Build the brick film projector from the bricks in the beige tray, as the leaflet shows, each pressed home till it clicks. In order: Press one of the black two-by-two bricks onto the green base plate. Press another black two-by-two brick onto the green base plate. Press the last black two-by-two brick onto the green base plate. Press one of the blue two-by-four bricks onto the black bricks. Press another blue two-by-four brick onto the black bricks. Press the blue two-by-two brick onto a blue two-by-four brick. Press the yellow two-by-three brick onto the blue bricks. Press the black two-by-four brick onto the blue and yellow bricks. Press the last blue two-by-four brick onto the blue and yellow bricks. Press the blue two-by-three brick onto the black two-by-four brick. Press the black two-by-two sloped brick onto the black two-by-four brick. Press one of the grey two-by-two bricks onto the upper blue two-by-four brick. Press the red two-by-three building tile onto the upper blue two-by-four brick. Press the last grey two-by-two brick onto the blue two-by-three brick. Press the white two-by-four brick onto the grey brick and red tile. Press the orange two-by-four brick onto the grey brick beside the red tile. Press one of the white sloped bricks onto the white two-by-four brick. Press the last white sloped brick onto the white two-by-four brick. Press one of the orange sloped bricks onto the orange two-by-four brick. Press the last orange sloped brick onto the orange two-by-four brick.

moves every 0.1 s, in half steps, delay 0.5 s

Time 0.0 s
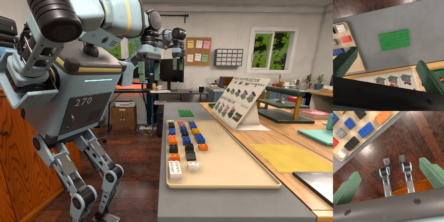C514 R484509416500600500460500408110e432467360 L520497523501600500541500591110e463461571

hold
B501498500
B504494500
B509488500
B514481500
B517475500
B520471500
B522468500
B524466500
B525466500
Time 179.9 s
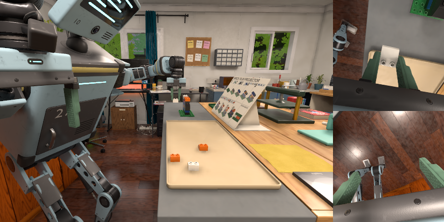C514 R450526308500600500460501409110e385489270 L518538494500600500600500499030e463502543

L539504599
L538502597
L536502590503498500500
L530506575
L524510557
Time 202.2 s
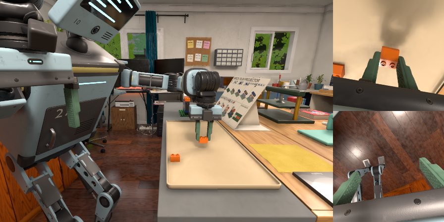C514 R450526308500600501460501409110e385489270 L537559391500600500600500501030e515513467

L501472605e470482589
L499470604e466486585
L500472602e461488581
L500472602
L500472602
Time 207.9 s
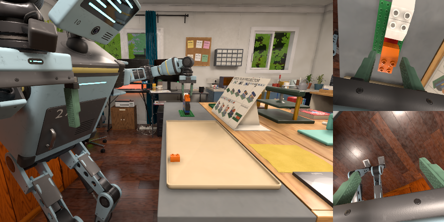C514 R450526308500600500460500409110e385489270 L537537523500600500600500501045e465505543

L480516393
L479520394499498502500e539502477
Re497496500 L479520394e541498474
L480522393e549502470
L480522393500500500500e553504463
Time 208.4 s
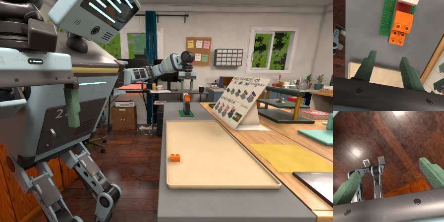C514 R450526308500600500460500409110e385489270 L533534499501600500600499501045e471505540

L481522395e555504457
L479520394
L479522394
L482522394
L482522394
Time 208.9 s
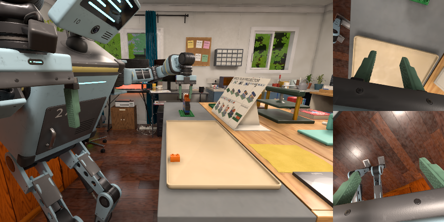C514 R450526308500600500460500409110e385489270 L528539473500600500600500502045e483506532

L479520394e555504421
L481520395e550502417
L482520394e546506414
L482522394500500500500
L479522394
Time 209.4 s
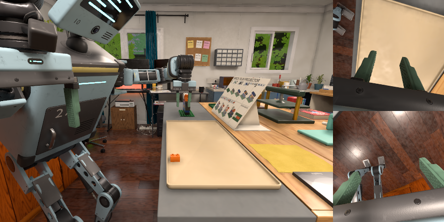C514 R451526308500600500460500409110e385489270 L523545444500600500600500502045e499508515

L479522394
L481520395
L482520394498498499500e514504399
L480522393e507502401
L482520397
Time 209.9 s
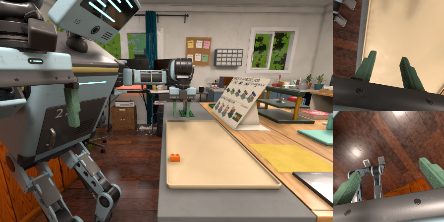C514 R451526308500600500460500409110e385489270 L517551411500600500600500503045e512510490

L481522401
L485524416
L488522434
L493518454
L495514471
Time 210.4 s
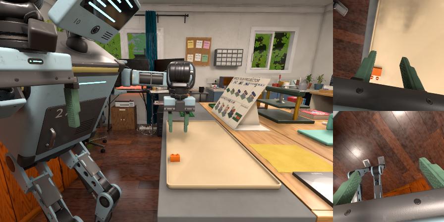C514 R450526308500600500460500409110e385489270 L512556385500600500600500504045e515512462

L497508488
L500502497
hold
hold
L501512498
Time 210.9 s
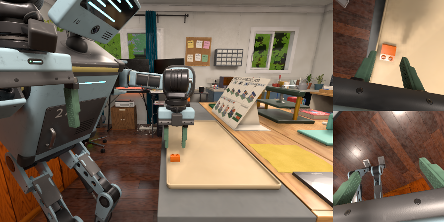C514 R450526308500600500460500409110e385489270 L509562369500600500600500503045e512515446

L501524498
L500530500500498500500
L500528500
L500520500
L500512500
hold
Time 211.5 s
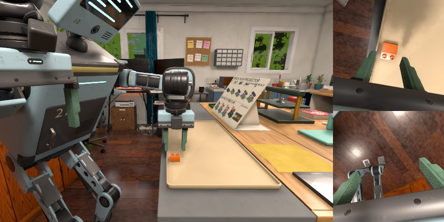C514 R450526308500600500460500409110e385489270 L509565368500600500600500504045e512517445

hold
L500500500500500500460
L500500500500500500460
L500500500500500500460
hold
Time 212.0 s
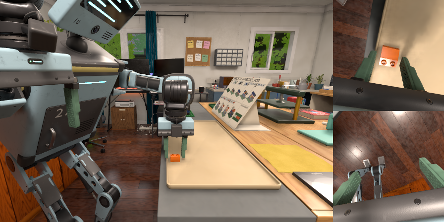C514 R450526308500600500460500409110e385489270 L509569368500600500600500504045e511519446

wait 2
L500486500e503486500
L500472503e504476498
L501454508
L504444521500496500500
L511450554502484501500
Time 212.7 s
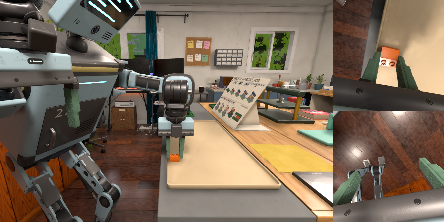C514 R450526308500600500460500409110e385489270 L509569368500600500600500504030e511519446

L517462588502470501500
L519472605500452500500
L520476607500440500500
L521478606502434501500e498488606
L521476606500430503500
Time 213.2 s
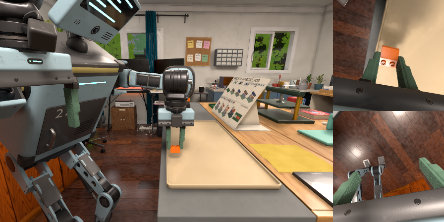C514 R450526308500600500460501409110e385489270 L510559372501600500600499507030e513513451

L520476607502430501500
L518478606502432501500
L519476605500432500500
L521476606500432500500
L521476606502432501500e459486590
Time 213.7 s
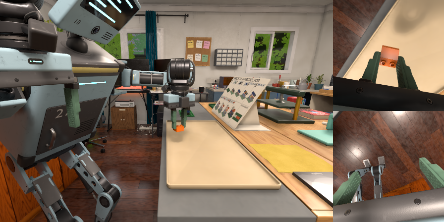C514 R450526308500600501460501409110e385489270 L515551400500600499584500555030e514510479

L519476605502432501500e453484588
L519476605500432500500e448484581
L519476605500432500500
L521474606500432500500
L521476606502432501500
